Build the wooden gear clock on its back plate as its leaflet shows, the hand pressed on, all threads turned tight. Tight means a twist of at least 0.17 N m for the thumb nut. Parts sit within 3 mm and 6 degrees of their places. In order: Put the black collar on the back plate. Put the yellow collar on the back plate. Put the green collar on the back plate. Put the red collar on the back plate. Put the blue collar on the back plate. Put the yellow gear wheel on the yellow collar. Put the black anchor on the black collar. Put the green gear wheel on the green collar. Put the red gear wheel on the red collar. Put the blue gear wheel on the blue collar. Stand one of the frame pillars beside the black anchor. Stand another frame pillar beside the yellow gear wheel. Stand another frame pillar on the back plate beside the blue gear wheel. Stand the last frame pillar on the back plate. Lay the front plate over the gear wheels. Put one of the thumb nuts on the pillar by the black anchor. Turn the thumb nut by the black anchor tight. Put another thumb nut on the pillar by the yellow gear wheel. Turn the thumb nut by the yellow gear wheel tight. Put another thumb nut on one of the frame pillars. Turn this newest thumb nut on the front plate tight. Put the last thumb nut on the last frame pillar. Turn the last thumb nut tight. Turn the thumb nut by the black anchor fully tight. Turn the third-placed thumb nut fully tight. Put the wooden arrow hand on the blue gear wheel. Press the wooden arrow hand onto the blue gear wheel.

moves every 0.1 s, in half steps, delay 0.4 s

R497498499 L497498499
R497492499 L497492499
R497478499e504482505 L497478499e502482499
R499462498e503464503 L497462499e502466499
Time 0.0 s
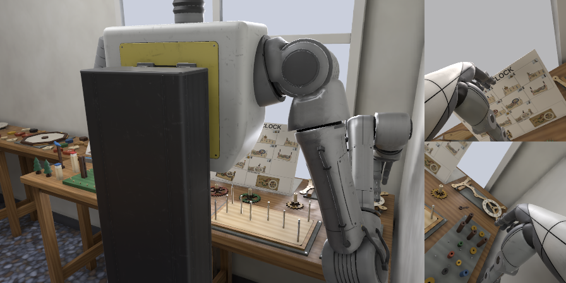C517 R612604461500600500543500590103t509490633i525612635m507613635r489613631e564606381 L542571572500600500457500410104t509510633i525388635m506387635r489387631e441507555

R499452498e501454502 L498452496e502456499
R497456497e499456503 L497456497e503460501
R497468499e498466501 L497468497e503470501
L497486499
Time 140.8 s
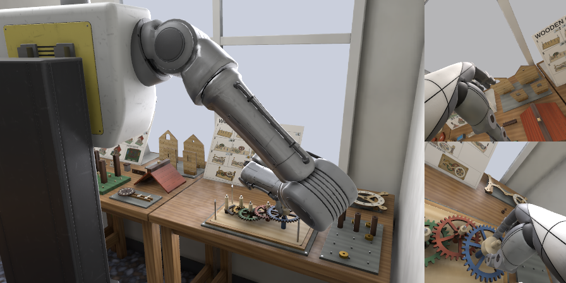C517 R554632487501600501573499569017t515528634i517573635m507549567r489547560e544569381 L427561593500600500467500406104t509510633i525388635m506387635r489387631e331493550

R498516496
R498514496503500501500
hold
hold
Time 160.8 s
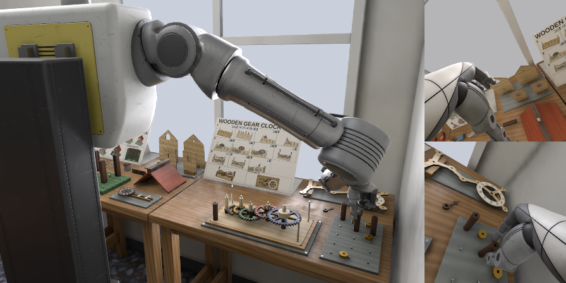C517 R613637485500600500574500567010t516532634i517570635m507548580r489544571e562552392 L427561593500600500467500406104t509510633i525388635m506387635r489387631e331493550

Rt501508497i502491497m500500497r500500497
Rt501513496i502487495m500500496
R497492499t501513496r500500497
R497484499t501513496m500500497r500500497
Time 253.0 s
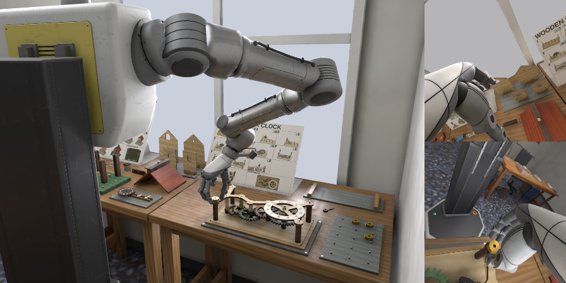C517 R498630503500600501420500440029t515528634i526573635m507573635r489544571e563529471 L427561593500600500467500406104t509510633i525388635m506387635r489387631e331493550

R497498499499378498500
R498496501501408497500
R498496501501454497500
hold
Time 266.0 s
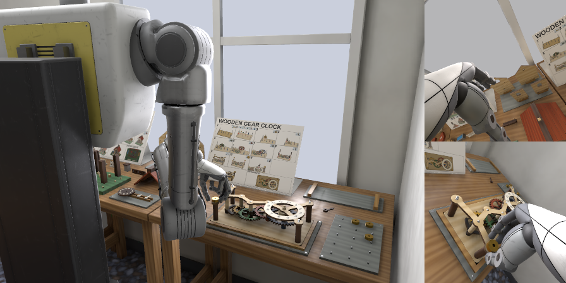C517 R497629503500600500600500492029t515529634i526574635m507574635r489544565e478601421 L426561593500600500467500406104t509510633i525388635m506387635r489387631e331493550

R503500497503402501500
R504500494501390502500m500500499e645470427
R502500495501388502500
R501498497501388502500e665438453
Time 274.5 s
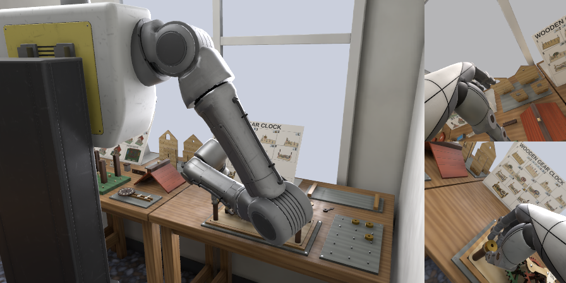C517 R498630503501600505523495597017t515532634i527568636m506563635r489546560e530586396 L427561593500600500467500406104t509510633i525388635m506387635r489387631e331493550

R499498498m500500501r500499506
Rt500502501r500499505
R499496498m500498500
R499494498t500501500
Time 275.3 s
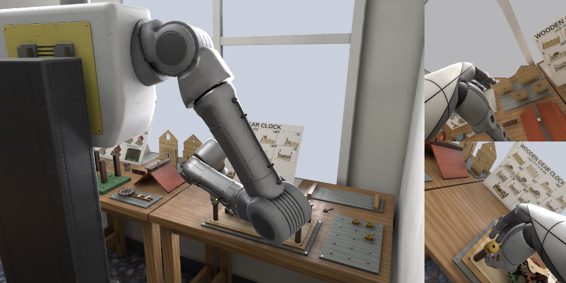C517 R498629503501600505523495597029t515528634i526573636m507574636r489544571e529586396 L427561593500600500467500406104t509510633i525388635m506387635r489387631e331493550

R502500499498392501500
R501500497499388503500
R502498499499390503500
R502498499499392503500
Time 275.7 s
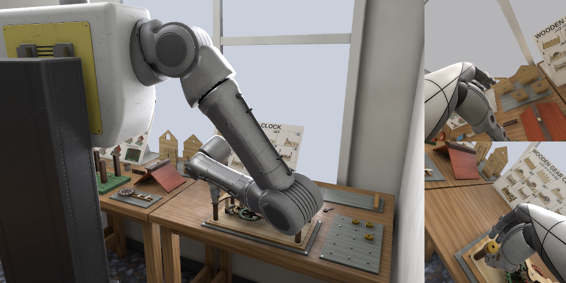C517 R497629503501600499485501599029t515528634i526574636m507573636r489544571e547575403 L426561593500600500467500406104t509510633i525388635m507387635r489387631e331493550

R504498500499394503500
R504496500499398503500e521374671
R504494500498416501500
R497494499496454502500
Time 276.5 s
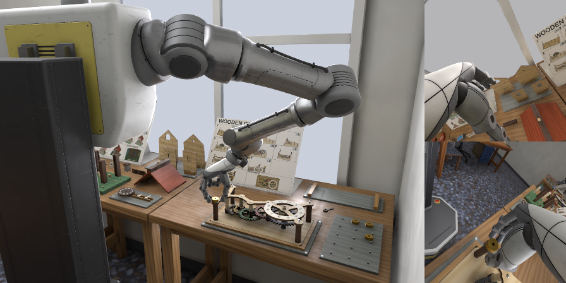C517 R499630504501600501400501510029t515528634i526574636m507573636r489544571e572529451 L427561593500600500467500406104t509510633i525388635m507387635r489387631e331493550

Rt501505500i500494500m500495500
Ri500494500m500494500
Rt501504500i500494500m500494500
Rt501504500i499499499m500494499
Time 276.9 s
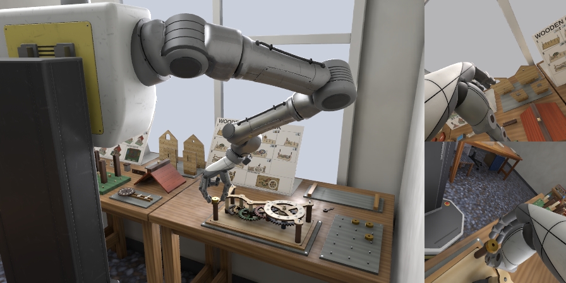C517 R498630503501600500400501507029t515528634i526573636m507573636r489544571e571529452 L427561592500600500467500406104t509510633i525388635m507387635r489387631e331493550

Rt500501500m500499499
Rt500506498i499494498m500497498
Rt501512496i499490498m500494497r500500497
R498498496500506500500t501513496m500492497
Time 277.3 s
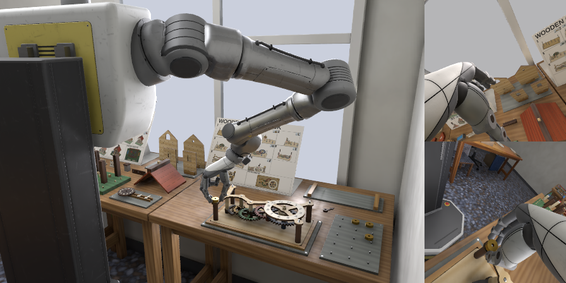C517 R498630503501600500400501507018t516533634i526568636m507567636r489544571e571529452 L427561593500600500467500406104t509510633i525388635m506387635r489387631e331493550

R498498494501516502500t501513496i498490497r500500497
R497498493501520502500t501515495i498490497m499491497r500500497
R498498494t501518494i498490497r500500497
Rt502520493m499491496r500500497
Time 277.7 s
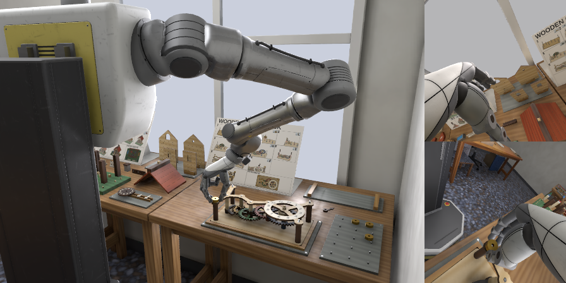C517 R498630503501600499400501508016t516534634i526567636m507566635r489544569e571529452 L427561593500600500467500406104t509510633i525388635m506387635r489387631e331493550

Rt502520493r500501497
Rt502520494m500492496r500501497
R498498496501508502500t503528489i498486495m499488494r500501497
R498498494502520504500t504534485i497482493m499485493
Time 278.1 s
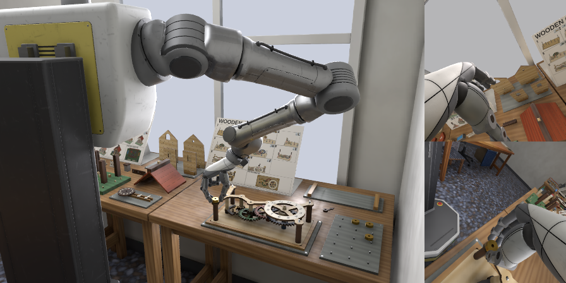C517 R498630503500600500401500517016t516534634i526566636m507565635r489544565e572530449 L427561593500600500467500406104t509510633i525388635m506387635r489387631e331493550

R500500494503530507500t504535485r500501498
R497500493504534509500t504535485i495480493
R497500493503530507500t504535484m500490495r500501499
R497500493502518504500t504535484
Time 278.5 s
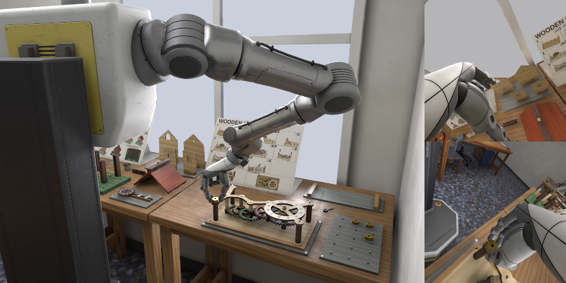C517 R498630503499600500403499522013t516535634i527566636m506562634r489545562e573531446 L427561593500600500467500406104t509510633i525388635m506387635r489387631e331493550

Rt504535484i496480492m500488494
Rt503534485
Rt503534485
R495500498500506500500t503534485
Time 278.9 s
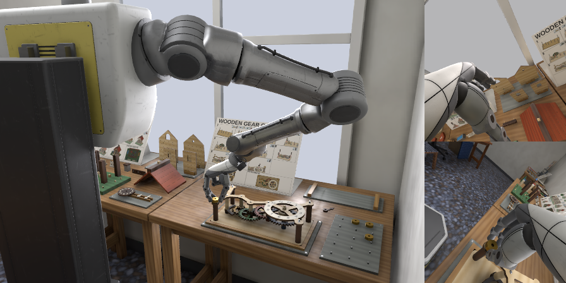C517 R498630503494600502408494540013t516536633i526566636m505563634r489546560e573535437 L427561592500600500467500406104t509510633i525388635m506387635r489387631e331493550

R494502496500520500500t503534485
R494502496500530500500t503534485
R494500496500534500500t503534485
R495500498500528500500t503534485
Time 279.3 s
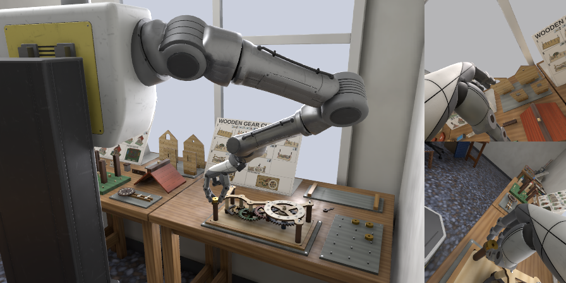C517 R498630503494600502409494542012t516536634i528565636m505563634r489546560e573536436 L427561593500600500467500406104t509510633i525388635m507387635r489387631e331493550

R497500497500518500500t503534485m501486494
Rt503534485
Rt503534484m500485493
Rt503534485
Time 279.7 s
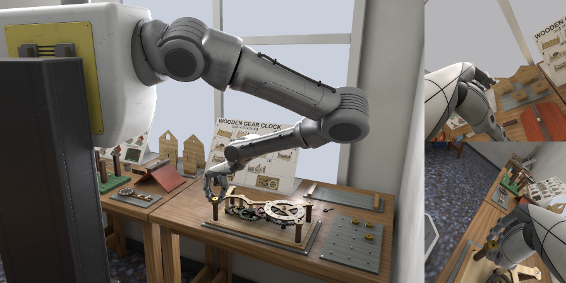C517 R498630503495600503419494559012t516535634i528564635m505564634r489546560e570544425 L427561592500600500467500406104t509510633i525388635m506387635r489387631e331493550

R495500498502506499500t503534485
R495500498500520500500t503534484
R495500498500530500500t503534484
R497500497500536500500t503534484
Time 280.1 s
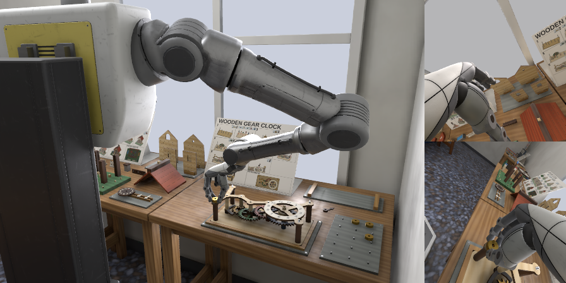C517 R498630503495600503421494561012t516536634i528564635m506564635r489546560e570546423 L427561593500600500467500406104t509510633i525388635m506387635r489387631e331493550

R497500499502530499500t503534484
R497500499502518499500t503534484
Rt503534485
Rt502534485
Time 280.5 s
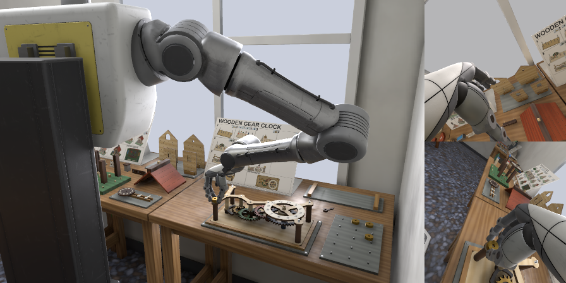C517 R498630502496600504432494574012t516535633i528564635m505564635r489546560e566553415 L427561593500600500467500406104t509510633i525388635m506387635r489387631e331493550

Rt502534485
R497500499500508500500t502534484
R496500500500520500500t502534484
R496500500500532500500t502534484
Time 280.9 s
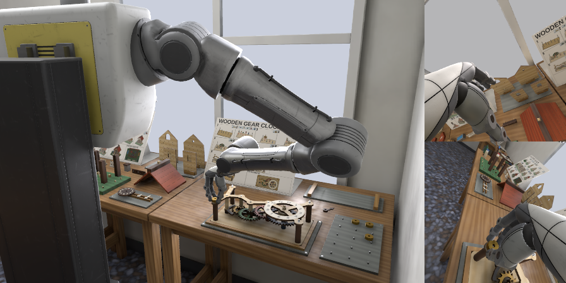C517 R498630502496600505438494578012t516535634i528564635m505565635r489546560e564556412 L427561593500600500467500406104t509510633i525388635m506387635r489387631e331493550

R496500500500536500500t502534484
R497500499500530500500t502535484
R497500499500518500500t502535484
Rt502535484
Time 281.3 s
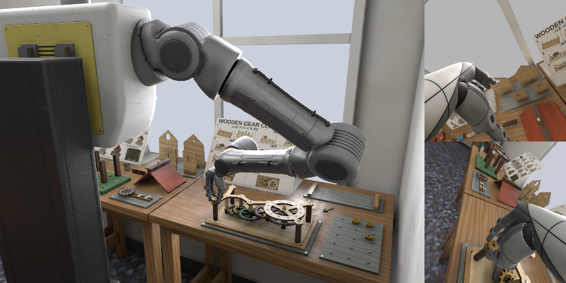C517 R498630502497600505447494585012t516535634i528563635m505565635r489546560e560561408 L427561593500600500467500406104t509510633i525388635m506387635r489387631e331493550

Rt502534484
Rt502534484
Rt502534484
Rt502534485
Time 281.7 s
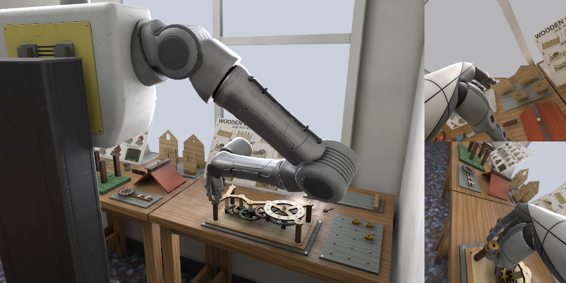C517 R498630502497600505459494591012t516535634i528563635m505565635r489546560e555567403 L427561593500600500467500406104t509510633i525388635m506387635r489387631e331493550

Rt502534485i494482492
Rt502534485
Rt502534485i495482492
R498500501500504500500t502534485m501484493
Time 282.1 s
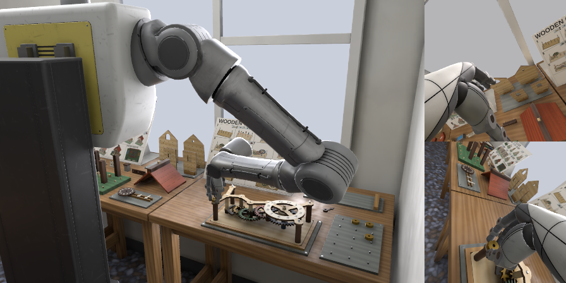C517 R498630502497600505459494591012t516535633i528563635m505565635r489546560e554567403 L427561593500600500467500406104t509510633i525388635m506387635r489387631e331493550

R497500499500516500500t502534484
R497500499500528500500t502535484
R497500499500534500500t501535484m500485493
R497500499502532499500t501534484
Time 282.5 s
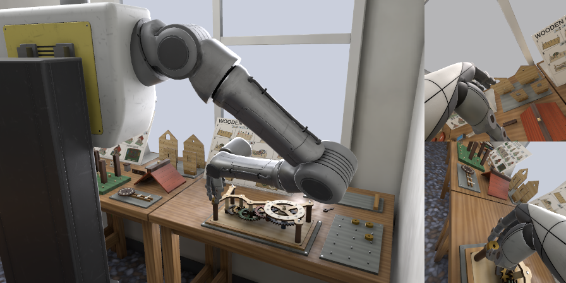C517 R498630502497600505459494591013t516535634i526564635m505565635r489546560e554567403 L427561593500600500467500406104t509510633i525388635m507387635r489387631e331493550

R497500499502522499500t501534484
Rt501535484
Rt501535484
R497500499t501535484
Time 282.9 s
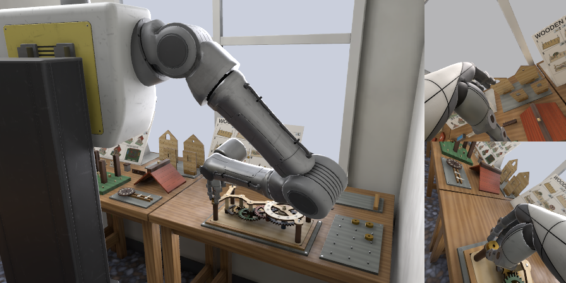C517 R498630502498600506478494597013t516535634i526564635m507565635r489546560e545575398 L427561593500600500467500406104t509510633i525388635m506387635r489387631e331493550

Rt501535484
Rt501535484
Rt501535484
Rt501535484
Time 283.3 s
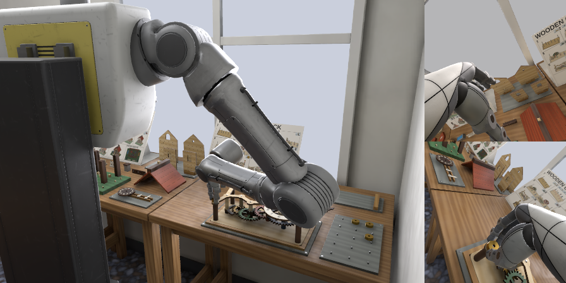C517 R498630502499600506482494598013t516535634i526564635m507565635r489546560e543576397 L427561593500600500467500406104t509510633i525388635m507387635r489387631e331493550

Rt501535484
Rt501535484
R497500499500502500500t501535484
R497500499500514500500t501535484
R497500499500528500500t501535484
R496500500500534500500t501535484
R496500500500534500500t501534484
R497500499500522500500t501535484e464522498
R497500499t501534485
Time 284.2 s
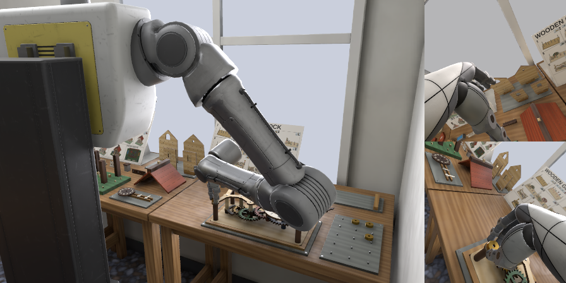C517 R498630502499600506491494599013t516535634i526564635m507565635r489546560e538580395 L427561593500600500467500406104t509510633i525388635m507387635r489387631e331493550

Rt501534485
Rt500535485
Rt500535485
Rt500534485
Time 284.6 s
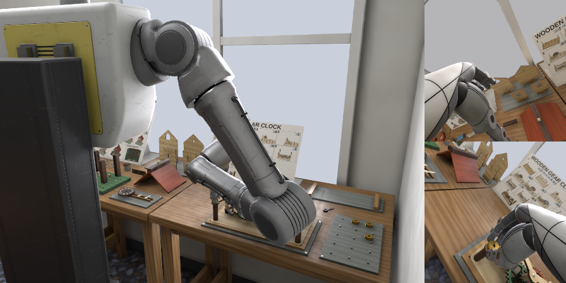C517 R497630502500600506506494600013t516535634i526564635m507566635r489546560e531584394 L427561593500600500467500406104t509510633i525388635m506387635r489387631e331493550

Rt500535484
Rt500535484
Rt500535485
Rt500535485
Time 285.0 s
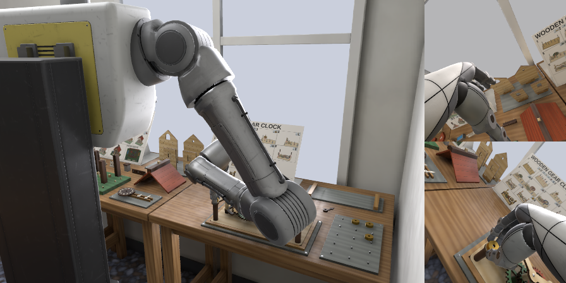C517 R497630502500600506507494600013t516535634i526564635m507565635r489546560e531584394 L427561593500600500467500406104t509510633i525388635m506387635r489387631e331493550

Rt500535485
Rt500535484
Rt500535484
Rt500535484
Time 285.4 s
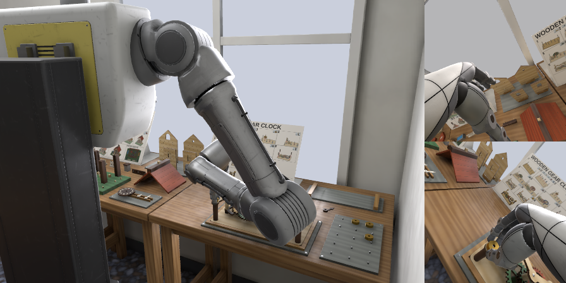C517 R497630502500600506507494600013t516535634i526564635m507565635r489546560e531584394 L427561593500600500467500406104t509510633i525388635m506387635r489387631e331493550

Rt500535484
Rt500535485
Rt500535485
Rt500535484
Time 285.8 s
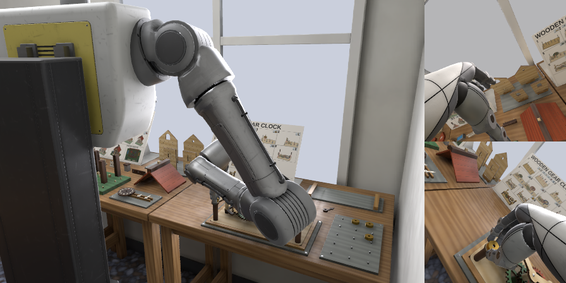C517 R497630502500600506507494600013t516535634i526564635m507565635r489546560e531584394 L427561593500600500467500406104t509510633i525388635m506387635r489387631e331493550

Rt500535484i496482493
Rt500535484
Rt500535484
Rt500535484
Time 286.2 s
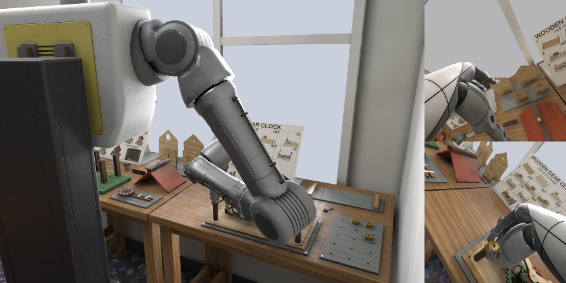C517 R497630502500600506507494600013t516535634i526564635m507565635r489546560e531584394 L427561593500600500467500406104t509510633i525388635m506387635r489387631e331493550

Rt500535484i496482492
Rt500535484
Rt500535484
Rt500535484
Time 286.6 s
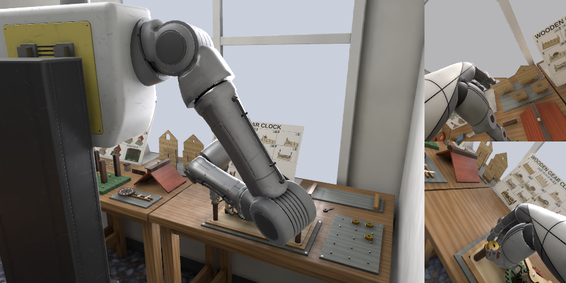C517 R497630502500600506507494600013t516535634i526564636m507566635r489546560e531584394 L427561593500600500467500406104t509510633i525388635m506387635r489387631e331493550

Rt500535484
Rt499535484
Rt499535484
Rt499535484
Rt499535484
Rt499535484
Rt499535484
Rt499535484
Rt499535484
Rt499535484
Rt499535484
Rt499535484
Rt499535484
Rt499535484
Rt499535484
Rt499535484
Rt499535484
Rt499535484
Rt499535484
Rt499535484
Rt499535484
Rt499535484
Rt499535484
Rt499535484
Rt499535484
Rt499535484
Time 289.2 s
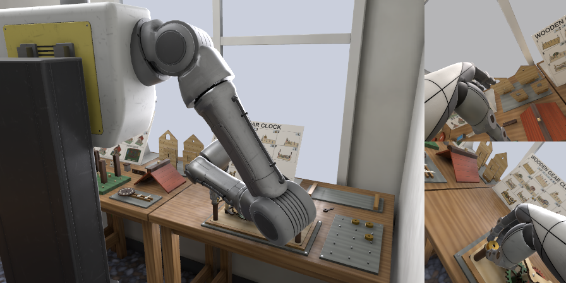C517 R497630502500600506507494600013t516535634i527564635m507565635r489546560e531584394 L427561593500600500467500406104t509510633i525388635m506387635r489387631e331493550

Rt499535484
Rt499535484
Rt499535484
Rt499535484
Rt499535484
Rt499535484
Rt499535484
Rt499535484
Rt499535484
Rt499535484
Rt499535484
Rt499535484
Rt499535484
Rt499535484
Rt499535484
Rt499535484
Rt499535484
Rt499535484
Rt499533485i496484493
Rt499517494i498492497m500492497
Rt500499500i499500500m500499500
Ri500501500m500501500
hold
Rt500501500i500501500m500501500
Rt500500499i500502500m500502500
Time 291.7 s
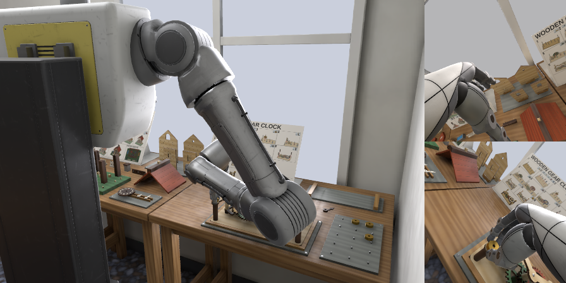C517 R497630502500600506507494600014t516535634i527564635m507566635r489546560e531584394 L427561593500600500467500406104t509510633i525388635m506387635r489387631e331493550

Rt499496500i500506500m500505500r500500501
Rt499492500i500511500m500510500r500498505
Ri499509500m500511500r500497507
Rt499496500i499505500m500509500r500497507
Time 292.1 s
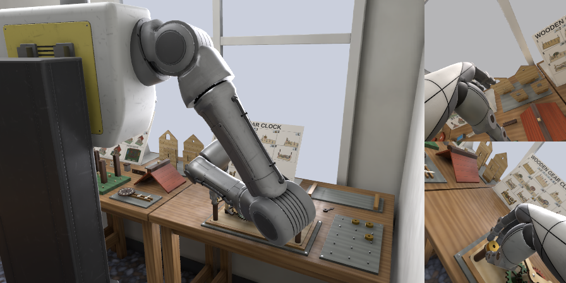C517 R497630503500600506507494600018t515532634i527566635m506567635r489546560e531584394 L427561593500600500467500406104t509510633i525388635m506387635r489387631e331493550

Rt500499500m500504500r500499506
Rt500501500m500498500
Rm500496500
Rr500500501
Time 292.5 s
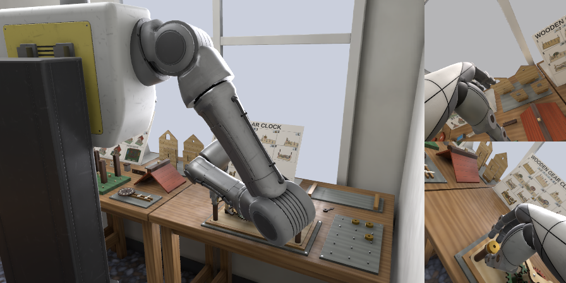C517 R497630503500600506507494600035t514525634i527576635m507578635r489544566e530584394 L427561593500600500467500406104t509510633i525388635m506387635r489387631e331493550

hold
hold
R499474498
R507452497
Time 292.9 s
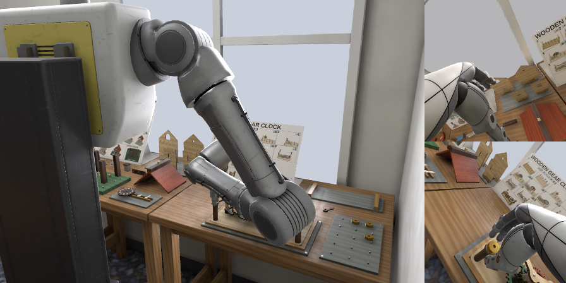C517 R497630503500600506507494600034t514526634i526576635m507576635r489543571e530584393 L427561593500600500467500406104t509510633i525388635m506387635r489387631e331493550

R540448496498504501500
R575464493498510501500
R605480491498514501500
R619492489496514502500e561444479
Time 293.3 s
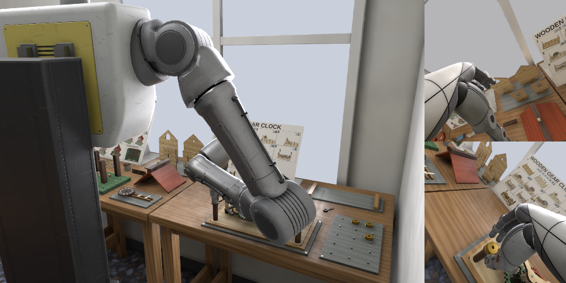C517 R498625503500600506507494600034t514526634i526576635m507576635r489543571e532584394 L427561593500600500467500406104t509510633i525388635m506387635r489387631e331493550

R628498490496514500500e560440484
R628498490496516500500e554442484
R625498489497516499500e546446485
R625498489497516499500
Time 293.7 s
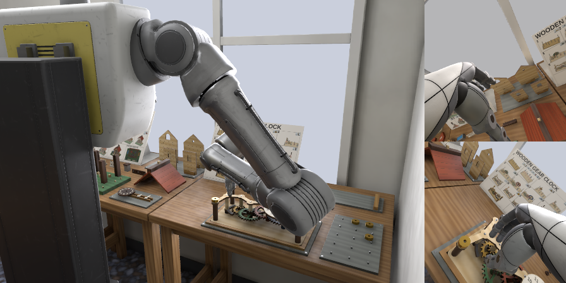C517 R520621501500600504516496599034t514526634i526576635m507576635r489543571e542575391 L427561593500600500467500406104t509510633i525388635m506387635r489387631e331493550

R625498489497516499500
R626498491497516499500
R625498489497516499500
R627498488499514498500
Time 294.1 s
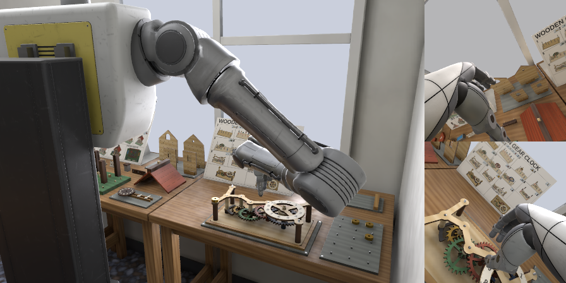C517 R543621500500600501525499597034t514526634i526576635m507576635r489543571e553563387 L427561593500600500467500406104t509510633i525388635m506387635r489387631e331493550

R625496489500514500500
R625496489502516499500
R625496489501516497500
R625500487499516498500
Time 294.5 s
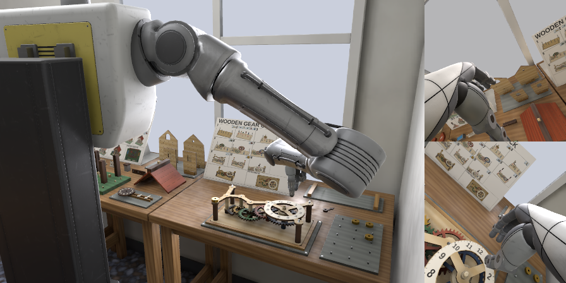C517 R573621498499600500537501593034t514526634i526576635m507576635r489543571e559553387 L427561593500600500467500406104t509510633i525388635m506387635r489387631e331493550

R624498490499516498500
R619502489499516498500
R596520492501520497500
R569540493501522497500
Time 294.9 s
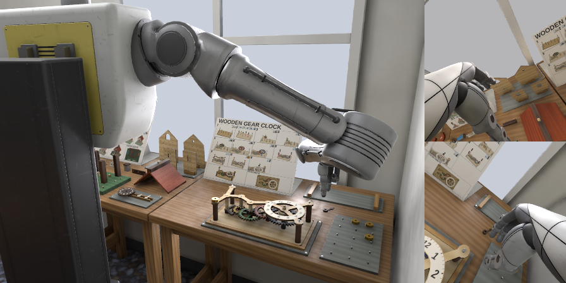C517 R595621496499600500545500589034t514526634i526576635m507576635r489543571e564547390 L427561593500600500467500406104t509510633i525388635m506387635r489387631e331493550

R533550495499522498500
R507546497499518498500
R493530499
hold
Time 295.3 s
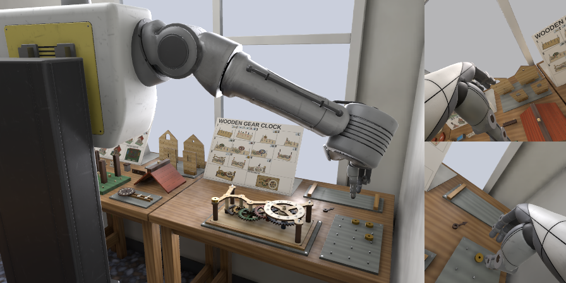C517 R616625495499600501557500582034t514526634i526576635m507576635r489543571e566548397 L427561593500600500467500406104t509510633i525388635m506387635r489387631e331493550

hold
hold
hold
hold
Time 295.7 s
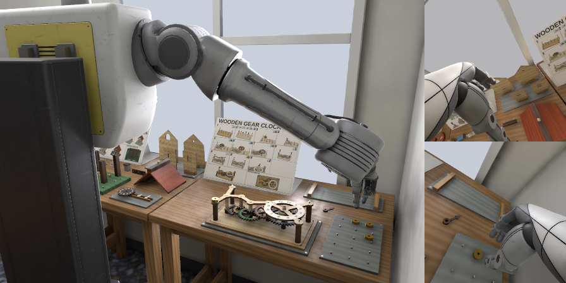C517 R618631495499600501563500577034t514526634i526576635m507576635r489543571e563554400 L427561593500600500467500406104t509510633i525388635m506387635r489387631e331493550

hold
R496496500
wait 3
Re494512507
Re478536509
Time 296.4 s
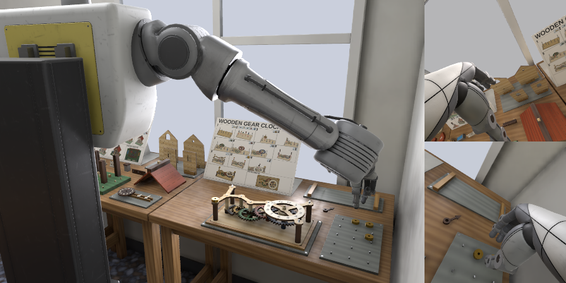C517 R617631495499600500563500577034t514526634i526576635m507576635r489543571e563554400 L427561593500600500467500406104t509510633i525388635m506387635r489387631e331493550

Re464558513
R496498500e456566518
Re452568526
R498496501e451566533
Re456556536
